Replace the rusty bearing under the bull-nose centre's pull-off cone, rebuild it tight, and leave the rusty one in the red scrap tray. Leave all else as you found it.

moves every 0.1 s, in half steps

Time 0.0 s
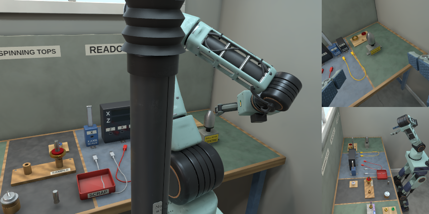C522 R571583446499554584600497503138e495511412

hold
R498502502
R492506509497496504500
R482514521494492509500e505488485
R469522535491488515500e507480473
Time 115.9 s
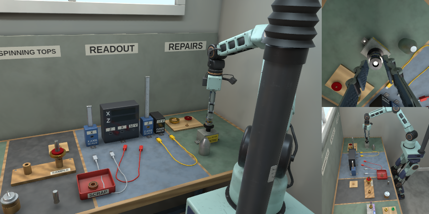C522 R564618526500600500492500400037e595522447

R502500500500390500500
R500500502500388500500
R500500500500388500500e531524508
R500500500500388500500
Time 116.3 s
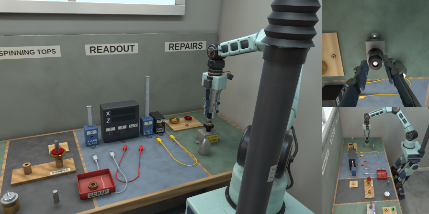C522 R564618526500600500569500428037e601526448

R500502500500390500500
R498502502500388500500
R498500502500388500500
R500500500500390500500
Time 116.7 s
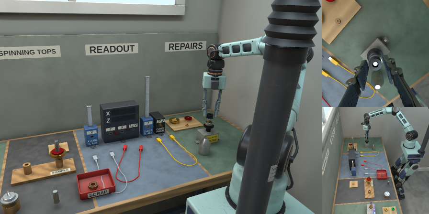C522 R564618526500600500600500503037e606531450

R500500500500390500500e525530507
R498500500500390500500
R500502500500390500500
R498502500500388500500
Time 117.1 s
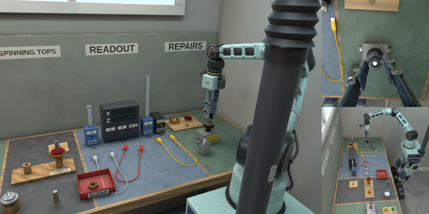C522 R564618526500600500566500575037e610537451

R498500500500388500500
R500500498498388500500
R500500498498388500500e515530509
R498500500500390500500
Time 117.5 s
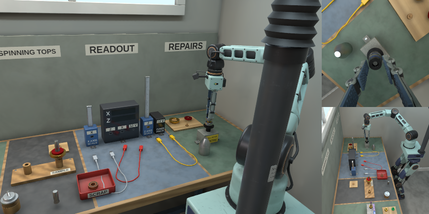C522 R564618526500600500488500599037e614543453

R498502498500388500500
R500502498500388500500
R500500500500388500500
R502500500500396500484e509528508
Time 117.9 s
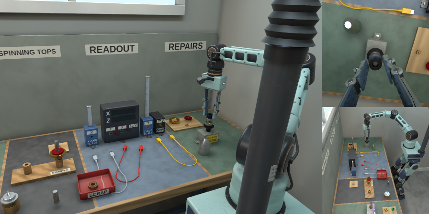C522 R564618526500600501418500558037e616548454

R500500498498432500500
R500500500498476500500
R500500500500536500500
R500500500500586500500
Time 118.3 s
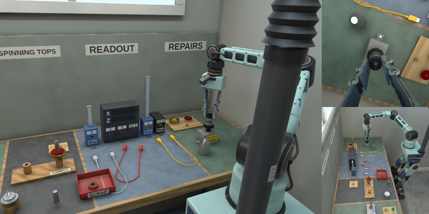C522 R564618525500600500418500558029e617550455

R500500500500608500500
R500500502500612500500
R500500502500612498500
R500500502500612498500e489478496
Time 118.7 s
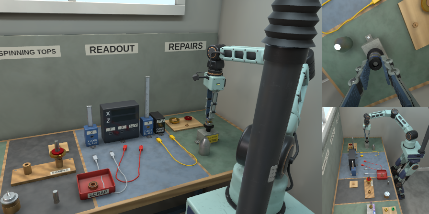C522 R564618526500600500488500599029e614544453

R502500502500612500500
R502500502500612500500
R502500500500612498500
R502500500500612498500
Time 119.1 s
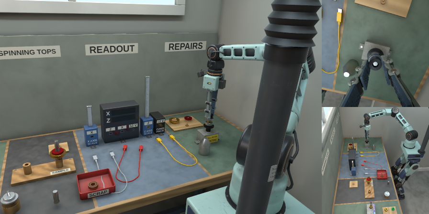C522 R564618526500600500566500575029e611539452

R502500500500612500500
R502500500500610500500e483478495
R502500500500610498500
R502500500500612500500
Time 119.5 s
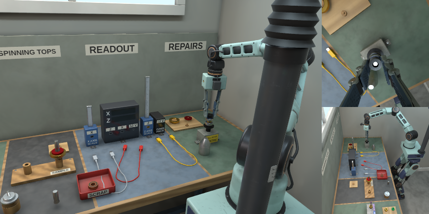C522 R564618526500600500600500502029e608533450

R502500498500612500500
R502498498498612498500
R502498498498610500500e478480496
R502498498500610500500
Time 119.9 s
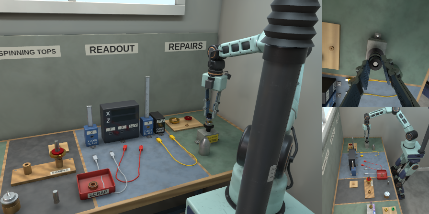C522 R564619526499600500568500427029e603528449

R500498498500610498500
R500498498500612498500
R500498498500612500500
R500498498500612500500
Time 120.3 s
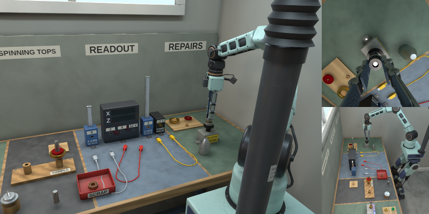C522 R564619525499600500492500400029e597523447

R498498498498612500500e472486497
R498498498498604500500
R498498500500566500500
hold
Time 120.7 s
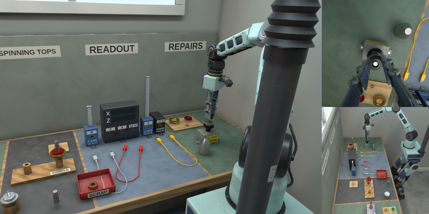C522 R564619525500600500437500423029e592520446

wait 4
R498496500
hold
hold
R498496500500504500510
R498496500500500500507
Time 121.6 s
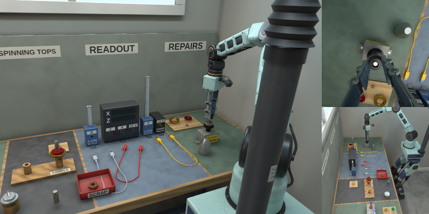C522 R564619525500600500436500423030e591520446

R498498500500460500500
R502502500498416500500
R504502501498394500500
R502500500500390500500e533520506
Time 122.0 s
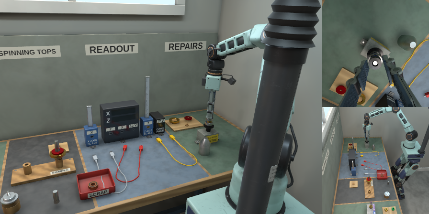C522 R564618526500600500482500402036e595522447

R502500500500388500500
R502502500500388500500
R500502502500390500500
R500500500500388500500
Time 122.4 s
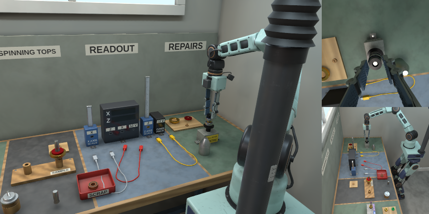C522 R564618526500600500561500421036e601527449

R500500502500388500500
R500500500500390500500e527528507
R498500500500390500500
R500500500500388500500
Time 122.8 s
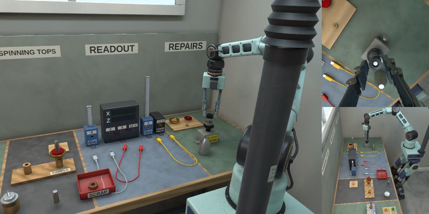C522 R564618526500600500600500492036e606532450

R498500502500388500500
R498502500500388500500
R500502500500388500500
R500500498498388500500
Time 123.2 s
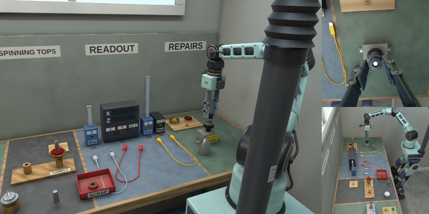C522 R564618526500600500573499569036e610537451

R498500500498390500500e519534510
R498500500500390500500
R500502498500390502500
R500500498500388500500
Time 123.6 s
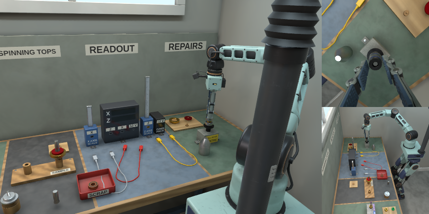C522 R564618526500600500498500600036e614543453

R500500500500388500500
R500500500498388500500
R500502498498390500500
R500502498500396500485e509526506
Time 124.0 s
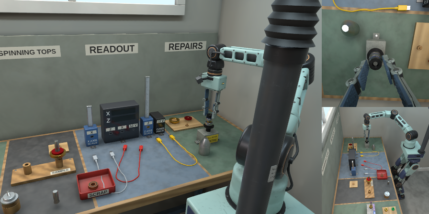C522 R564618526500600500424500565036e616548454

R500500498500432500500
R500500500500476500500
R500500502500536500500
R500500502500586500500
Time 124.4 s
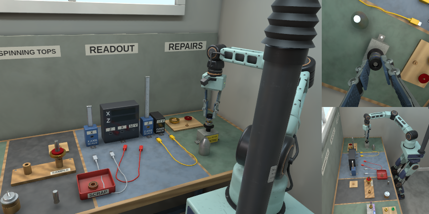C522 R564618525500600500413500550029e617550455

R500500502500608500500
R500500502500610500500
R500500502500610498500e491480496
R500500502500612498500
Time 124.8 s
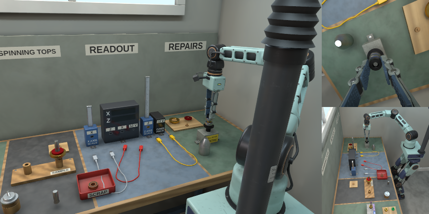C522 R563618526500600500478500597029e614545454

R502500502500612500500
R502500500500612500500
R502500500500610498500
R502500500500612498500
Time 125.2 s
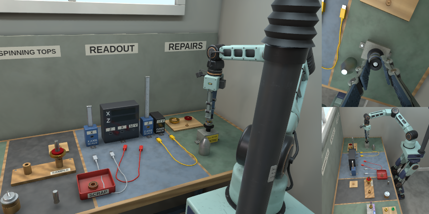C522 R564619526500600500557500582029e611539452

R502498500500612500500
R502498500500612500500e485478493
R502498498500610498500
R502498498500612500500
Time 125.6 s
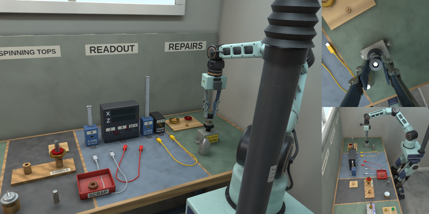C522 R564619526500600500599500513029e608534451

R500498498500612500500
R500498498498610500500
R500498498498610500500
R498498498500612500500e477478494
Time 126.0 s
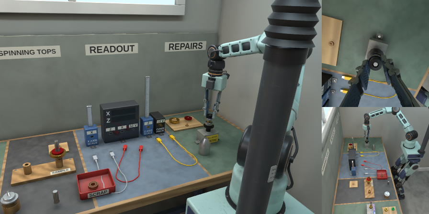C522 R564619526499600500576500435029e603528449

R498498498500612498500
R498498498500612500500
R498498498500612500500
R496498497498610500500
